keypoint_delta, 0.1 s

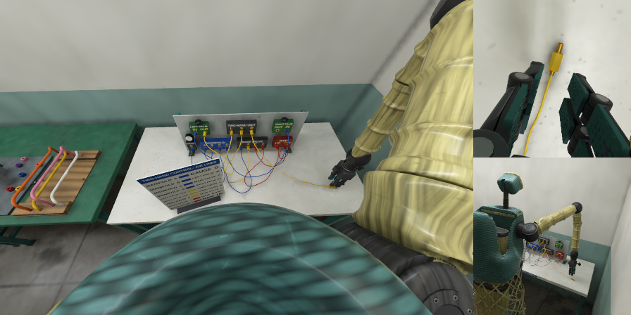R 537 783 387, 7 100 -1, -17 1 -99, 30. Base. Head -10 55. Camera 865, 0 82 57, 100 0 0

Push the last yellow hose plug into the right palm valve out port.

R499505500501500499501500499 B500500500
